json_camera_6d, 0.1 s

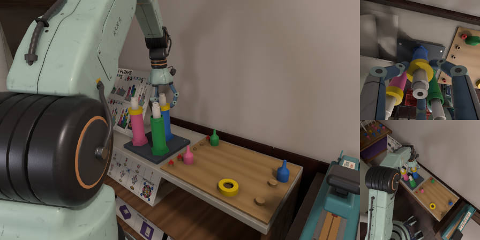R -69 -59 868, 5 91 40, 48 33 -81, 49, tips 0 -33 146, 30 12 146, -25 19 146. Base. Camera 448, -5 -92 -40
{"arm": {"position": [-0.069, -0.059, 0.868], "rotation": [0.875, -0.233, 0.425, 0.482, 0.330, -0.812], "gripper": 0.049, "thumb": [0.000, -0.033, 0.146], "index": [0.030, 0.012, 0.146], "middle": [-0.025, 0.019, 0.146]}, "base": [0.000, 0.000, 0.000]}

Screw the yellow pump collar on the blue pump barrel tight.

{"arm": {"position": [-0.068, -0.057, 0.870], "rotation": [0.975, -0.135, 0.176, 0.215, 0.379, -0.900], "gripper": 0.034, "thumb": [0.000, -0.014, 0.139], "index": [0.002, 0.004, 0.135], "middle": [-0.006, -0.001, 0.135]}, "base": [0.000, 0.000, 0.000]}
